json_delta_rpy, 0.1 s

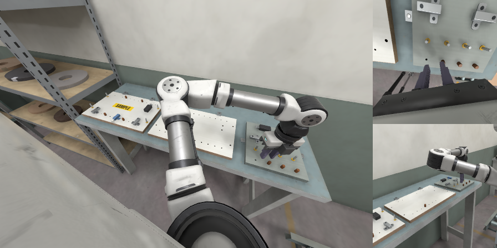R 620 -121 52, 0 0 -100, 48 -88 0, 25. Base. Head 28 46. Camera 241 38 494, 62 33 -72, 47 -88 0

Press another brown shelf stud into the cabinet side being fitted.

{"arm": {"position": {"x": 0.6, "y": -6.0, "z": -7.6}}}
